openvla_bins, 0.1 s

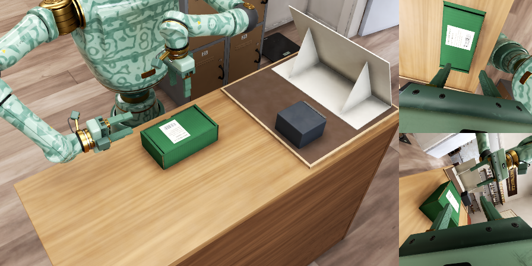R -215 -28 1276, 85 -36 38, 12 -59 -80, 66. L -60 -143 1314, 3 73 69, -59 -54 60, 66. Base. Camera 1052, 0 -69 -72

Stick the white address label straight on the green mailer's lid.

128 128 128 128 128 128 153 128 127 128 128 128 128 156 128 128 128
